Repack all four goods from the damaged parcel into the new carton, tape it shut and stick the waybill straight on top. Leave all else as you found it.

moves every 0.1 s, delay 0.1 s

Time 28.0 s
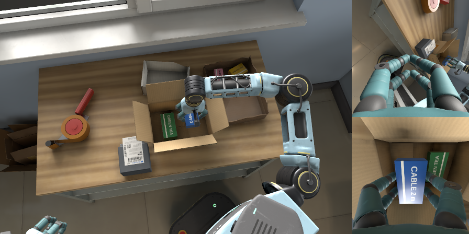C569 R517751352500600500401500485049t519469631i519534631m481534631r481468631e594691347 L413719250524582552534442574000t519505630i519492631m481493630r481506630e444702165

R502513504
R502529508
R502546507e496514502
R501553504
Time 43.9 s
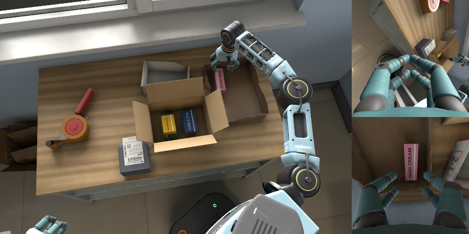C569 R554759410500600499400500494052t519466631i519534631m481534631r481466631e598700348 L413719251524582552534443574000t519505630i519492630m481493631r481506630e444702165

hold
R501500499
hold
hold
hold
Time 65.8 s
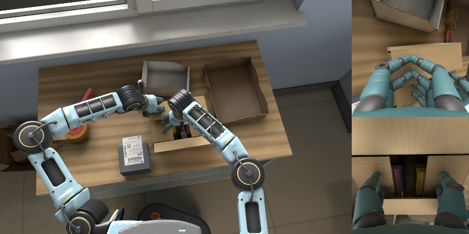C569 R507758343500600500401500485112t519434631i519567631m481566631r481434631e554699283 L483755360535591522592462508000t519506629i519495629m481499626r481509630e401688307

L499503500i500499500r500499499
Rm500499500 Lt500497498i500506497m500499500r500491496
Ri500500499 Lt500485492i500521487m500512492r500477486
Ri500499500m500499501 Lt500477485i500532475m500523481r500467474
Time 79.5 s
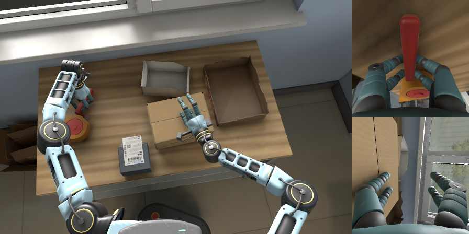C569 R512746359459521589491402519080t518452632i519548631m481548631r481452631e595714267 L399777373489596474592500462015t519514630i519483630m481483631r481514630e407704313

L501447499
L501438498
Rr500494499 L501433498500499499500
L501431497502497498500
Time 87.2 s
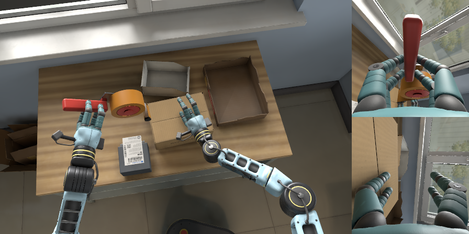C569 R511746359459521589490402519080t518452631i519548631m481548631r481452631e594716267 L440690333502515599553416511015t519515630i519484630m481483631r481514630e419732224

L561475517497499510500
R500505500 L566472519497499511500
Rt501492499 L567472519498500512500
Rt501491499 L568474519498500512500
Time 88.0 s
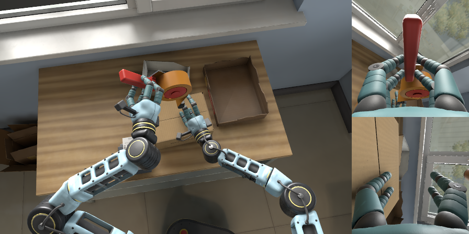C569 R512747359459522589490402520078t519454631i519548631m481548631r481454632e594716267 L486674347495522597576437518015t519515630i519484630m481483631r481514630e426682263

L573496516497501514500e559449538
Rt500488498 L573499516497501515500
Rr500488498 L573500516497501515500
Rt500488498r500488498 L572506516497501515500t500476488m500540473
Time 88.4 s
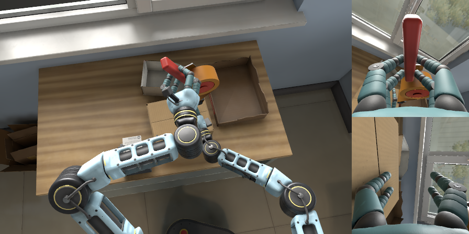C569 R512747359459522589490402519078t519454631i519548631m481548631r481454632e594716267 L508673352491524597585451520015t519515630i519484630m481483631r481514630e442668273

Rr500487498 L570513516497501515500
Rt500487498r500487497 L565527514497501515500
L557539513497501515500e564503517
Rr500487497 L544549510497501513500
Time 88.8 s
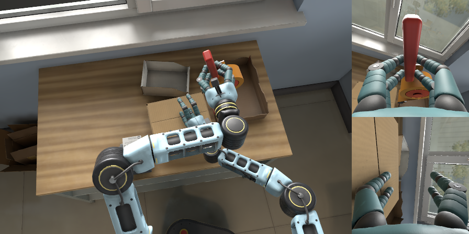C569 R512747359459521589491402519078t519453631i519548631m481548631r481453631e594716267 L535679358485527595593472522015t519515630i519484630m481483631r481514630e473663283

Rr500486497 L531554508498501511500
Rt500487497 L518556504498501507500
L509555502499501505500
Rt500486497 L503554501499500503500
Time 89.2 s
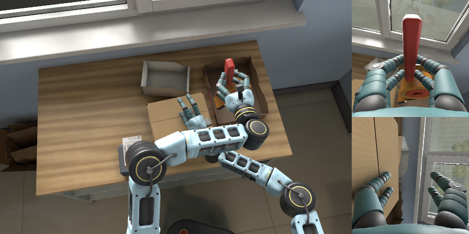C569 R512747359459521589491402519079t519453631i519548631m481548631r481453631e594716267 L546695360482527595596484522015t519515630i519484630m481483631r481514630e483667287

L499551500499500503500
Rr500486498 L495539499498500506500
L491525498498500509500
L489511497497500512500
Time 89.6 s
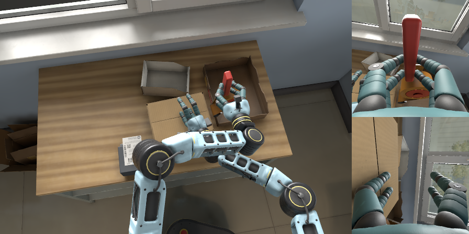C569 R512747359459521589491402519079t519453631i519548631m481548631r481453631e594716267 L546715360481527594597491522015t519515630i519484630m481483631r481514630e487674290

L488505497497500513500
Rr500486497 L491501498497500510500r500462474
Rt499486498 Li500538476m500537474
Rr500485497
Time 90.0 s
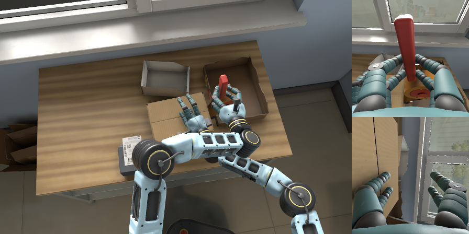C569 R512747359459521589491402519079t519452631i519548631m481548631r481452631e594716267 L543717359478527594597503522015t519514630i519482631m481486630r481517631e486673290

hold
hold
R500505499 L498492499t499478489m500535475
L498485499
R500504499 L498479500500500502500
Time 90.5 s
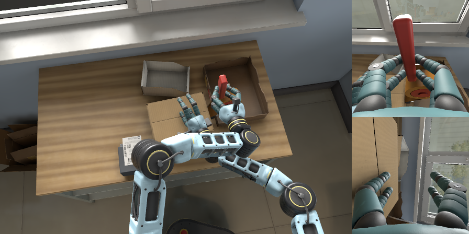C569 R512746359459521589491402519080t519452631i519548631m481548631r481452631e594716267 L543716359478528594597502522015t519514630i519482631m481486630r481517631e486673290

L498477500500500500500
L500476500501500495500e498490495
R500505499 L500476500502500491500i500539475
L495480498503500490500
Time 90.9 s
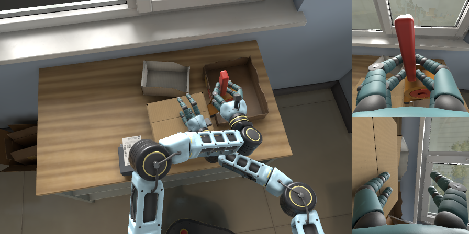C569 R511746359459521589491402519081t518451631i519548631m481548631r481451631e594716267 L543709360479528594598499522015t519514630i519483631m481485630r481517630e484670289

Rr500487498 L488487497503500491500
L485495496502500493500m500538474
Rr500488498 L483500496501500494500
Rt500488497 L484503496501500496500
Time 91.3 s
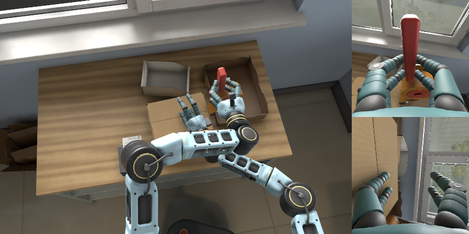C569 R511746359459521589491402519081t518451631i519548631m481548631r481451631e594716267 L540704359482527595597487522015t518515630i519484630m481484630r481515630e479668287

L484504496501500497500
Rt500489497 L482503495501499498500
L479502495500499498500
Rr500489498 L476501495500499498500
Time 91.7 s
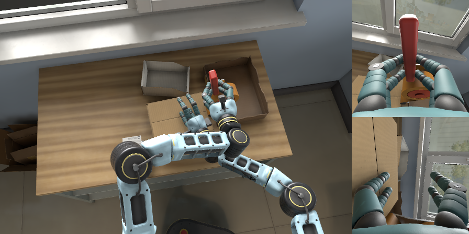C569 R511746359459521589491402519081t518451631i519548631m481548631r481451631e594716267 L535705357484527595596483522015t519515630i519483631m481484630r481515630e473668287

Rt500489498 L477501495
L483502496
hold
Rt500490498 L498503500499500502500
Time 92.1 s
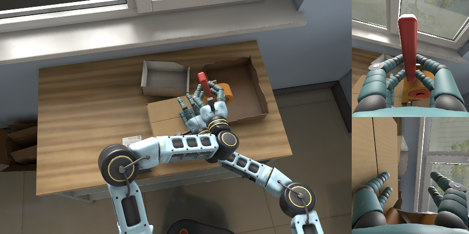C569 R511746359459521589491402519081t518451631i519548631m481548631r481451631e594716267 L527705356484527595595479522015t519515630i519483631m481485630r481516630e465669285

Rr500490498
hold
R501504499
R502497495t500490499
R503490488
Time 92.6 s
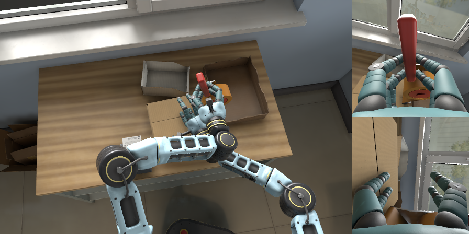C569 R511746359459521589491402519081t518451631i519548631m481548631r481451631e594717267 L527705355484527595595479522015t519515630i519483631m481485630r481516630e464669285

R507489474r500491498
R511492461t500496499r500495498e533494499 L498503499
R512497457500500501500t500505501r500506501e531498498 L488504497500500500500
R511501461t500509501r500509502e526500497 L477505494500500498500
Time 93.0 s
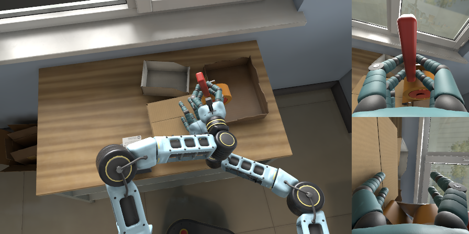C569 R513743351459521589491402519090t518442630i519548631m481548631r481442629e601715267 L526705356484527595595479522015t519515630i519483631m481485630r481516630e464669285

R507508474t500508501 L468505492500500497500
R503513486r500505501 L465505491500500497500m500536476
R501512495t500502500 L464505491500500497500e466507486
L465506491500499496500e466509485
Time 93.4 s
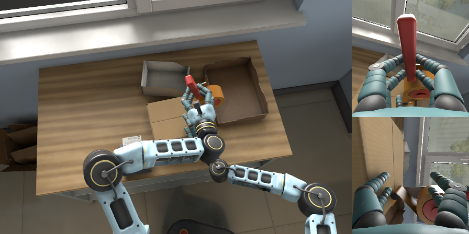C569 R516746341459521589492402519081t518451631i519548631m481548631r481451631e608717266 L516705353486526596594474521015t519514630i519483631m481485630r481517630e451671281

L464506491500499496500e466511483
L464506492500500497500
L464505492500500497500
L465505492500500497500e464530479
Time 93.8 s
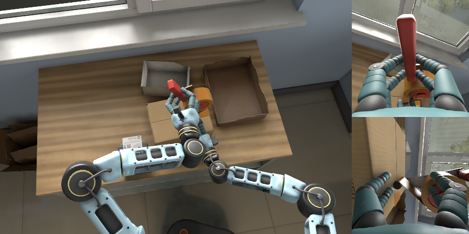C569 R516747341459521589492402519078t518454631i519548631m481548631r481454631e608717265 L503706350488526596592467521015t519514630i519483631m481485630r481517630e437676274

Rt500497500r500497499 L465505492500499497500e465535478
L465505492500499498500e467538476
Rt500496500r500496499 L464505491501500498500
L465505491501500497500
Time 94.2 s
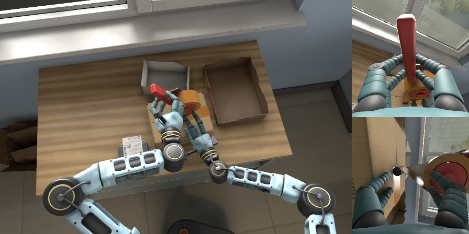C569 R516747341459521589491402519078t518454631i519548631m481548631r481454631e608717266 L492707348489525596590462521015t519514630i519483631m481485630r481517630e428686267

Rt500496500r500495500 L464506491501500496500
L465507492500499496500
Rt501495500r500495500 L465508492501499496500
Rt501495499r500495499 L465508492501500496500
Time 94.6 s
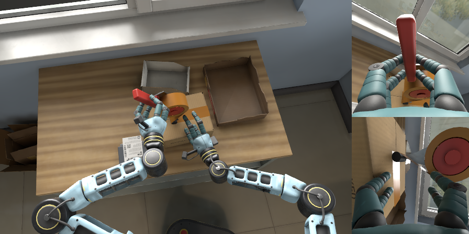C569 R516747341459521589491402519079t518453632i519548631m481548631r481453631e608716266 L480708345491524597587455520015t519514630i519483631m481485630r481517630e418699255

Rr500495499 L464508492501500495500
Rr500494499 L464508491501500495500
R500502499t500495499 L465508491501500496500
L465508491501500496500
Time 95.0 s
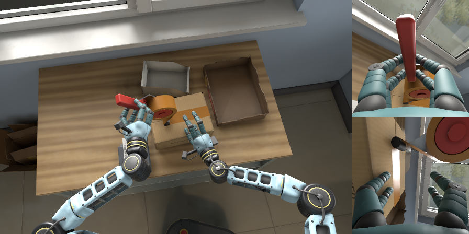C569 R516747341459521589491402519079t519453631i519548631m481548631r481453631e608716266 L468710342493523597583447519015t519514630i519483631m481485630r481517630e415712240

L465508492501500496500
Rt500494499r500494499 L465508492501499495500
L467507492501499494500i500539474r500460473
L469506492502499493500
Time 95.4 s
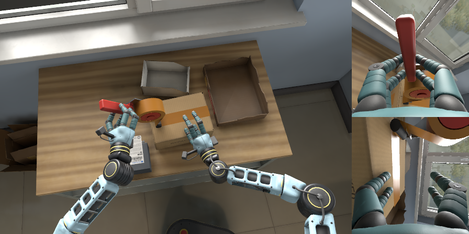C569 R516746341459521589491402519079t519453631i519548631m481548631r481453631e608717266 L456713339495522597578440517015t519514630i519483631m481485630r481517630e415722226

Rr500494499 L471505493502500490500
L473506493503500488500
Rr500493499 L478510494503500489500
Rt500494499 L483514495503500491500
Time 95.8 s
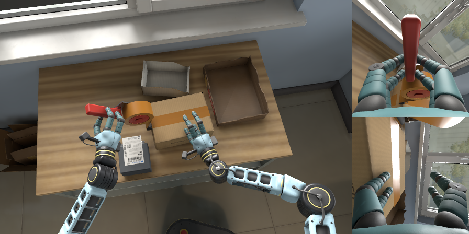C569 R516746341459521589491402519079t519453631i519548631m481548631r481453631e608716266 L445715337497520598570430516015t518516631i519484630m481483630r481514630e418726216

L488519496502500493500
L492521497502500493500
Rt500493499 L498517498503500489500
L503512499503500485500
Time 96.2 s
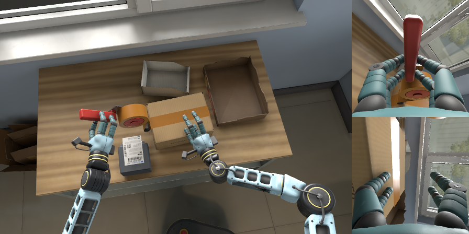C569 R516746341459521589491402519079t519452631i519548631m481548631r481452631e608716266 L440722336499517598562423514015t518515631i519484630m481483630r481514630e422731209

L505509500503500486500
Rr500493499 L505510500502500489500i500536476m500539474r500464475
L506512500
L507511500501500497500i500534477m500541474r500466477
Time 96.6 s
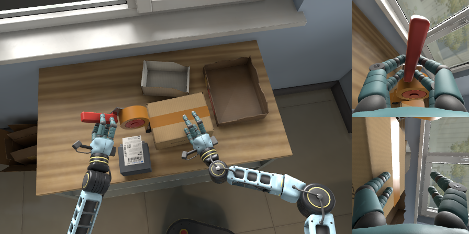C569 R516746341459521589491402519079t519452631i519548631m481548631r481452631e608716266 L440726336501515599552415512015t517517631i519486630m481481630r481512630e424735208

L511504501500500502500
Rr500492499 L515495503499500507500
L519488504498500510500
L520486504497500512500
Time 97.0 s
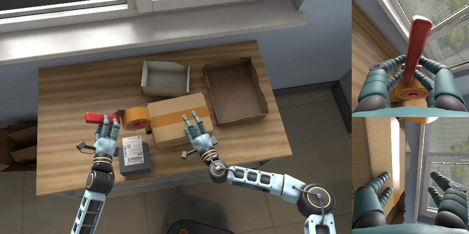C569 R516746341459521589491402519080t519452631i519548631m481548631r481452631e608716266 L443729337500516599556418513015t517517631i519486629m481481630r481512630e424736210

L520486503497500511500
L518487503498500510500e493494518
L513491502499500506500e496497513
Lt502473487i500534478e499500507
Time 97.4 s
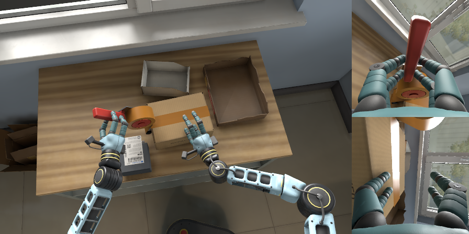C569 R516746341459521589491402519080t519452631i519548631m481548631r481452631e608716265 L449724338497520598570430516015t517517631i519486630m481481630r481513630e421733217

Rt499493499
hold
hold
Rt500510500i500488500m500488500r500510500 L491492496500500499500
R502501499t500512500r500512500 L480486494
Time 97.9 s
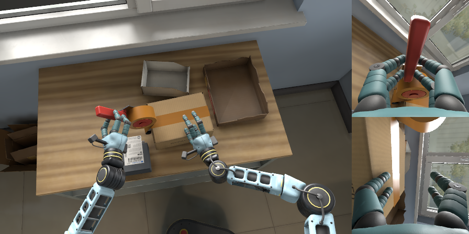C569 R516746341459521589491402519080t518452631i519548631m481548631r481452631e608716265 L450724338497520598571432517015t517517631i519486630m481481630r481513630e420732218

R507492499t500512500i500488500m500489500r500512500 L470480492
R513479497t500512500i500488500m500488500r500512500 L467477490501500497500i499535477r499464475
R521467496t500512500i500488500m500488500r500512500e522478498 L464469489502500494500e500491486
R525460496t500512500i500488500m500488500r500512500e525474497 L463463489502500491500
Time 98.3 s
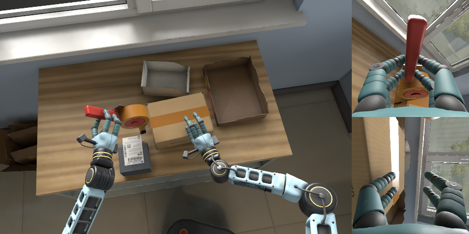C569 R519743341459521589491402519049t518468631i519533631m481533631r481466631e613713265 L440718336497521598571431517015t518516631i519485630m481482630r481514630e420728212

R528457497t500511500i500488500m500488500r500512500e527470495 L466467491496504493500
R527457497t500503499i500495499m500495499r500504499e527471493 L472477494488508497500
R524462497t500507498i500489497m500489497r500510497 L481491497481513503500
R520469497t500501500i500498500m500498500r500502500 L488501499477516508500
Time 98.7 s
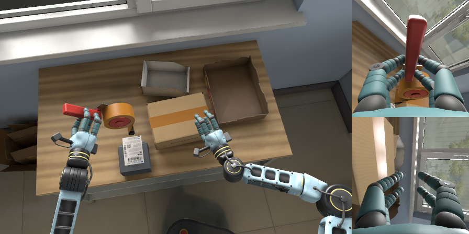C569 R527730340459521589491402519027t518478631i519522631m481522631r481477631e620705264 L429709334503526596567428518015t518516631i519485630m481482630r481514630e418722210

R513481498t500505500i500493499m500493499r500507499 L493508500475519510500e489478531
Rt500500501i500501501m500501501r500500501 L494511501474519511500e490478538
Rt500502499i500496499m500496499r500504499 L494512501473519511500e492478542
Rt500499501i500503501m500502501r500499501 L494514501473519512500e495478545
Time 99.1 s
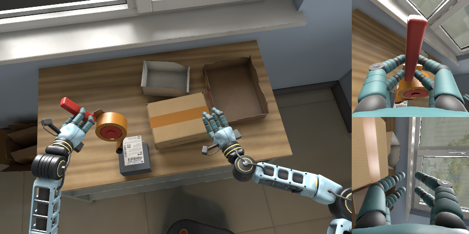C569 R532722339459521589491402519019t518482631i519517630m481517630r481482630e625701262 L425712334518558579581445522015t518516631i519485630m481482630r481514630e414712223

L494516501473518512500
R501499498i500503501 L494517502473518512500
L494519502473518513500
Rm500501500 L494521502472518513500
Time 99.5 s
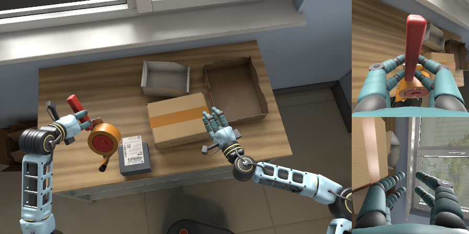C569 R532722339459521589491402519022t518481631i519518631m481518631r481482631e625700262 L423718335523581555591462517015t518516631i519485630m481483630r481514631e413706235

L493524502472518513500
L494525502472518513500t501474486i499535477m499539475r499463474
L494527502472518513500
L494528502472518513500
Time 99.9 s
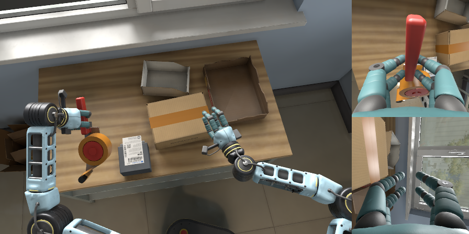C569 R532722339459521589491402519022t518481632i519519631m481519631r481481631e625700262 L420727335518596520598481505015t518516631i519485630m481483630r481514631e417700252

L494528502474517513500
L495526502476516512500
L496521501480513511500
L497515500485509508500e523497528
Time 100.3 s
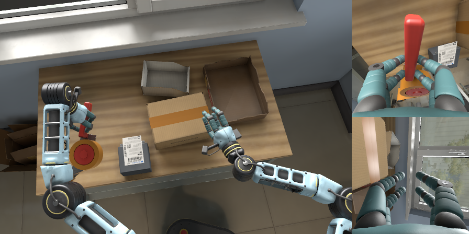C569 R532722339459521589491402519022t518481632i519519631m481519631r481481631e625700262 L418738336504599487599494487015t519516630i519484630m481483630r481514631e426698268

L498508499491505505500e516497518
hold
L500499497498501502500
hold
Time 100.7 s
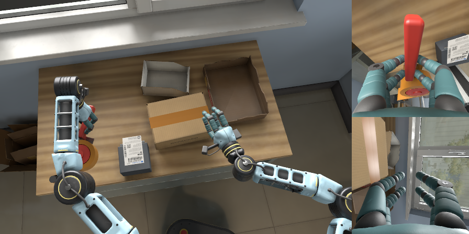C569 R532722339459521589491402519022t518481632i519519631m481519631r481481631e625700262 L416742336496597474598498479015t519515630i519484630m481483630r481514631e431698275

hold
L501498498498500501500t500475487i499536477m499538475r499462473
hold
R502499499
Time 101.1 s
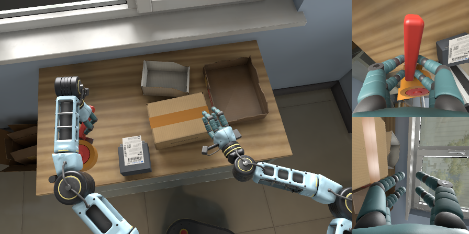C569 R532722339459521589491402519022t518481632i519519631m481519631r481481631e625700262 L416742336495596474598499478015t519515630i519484630m481483630r481514631e431698274

R502499500
hold
hold
hold
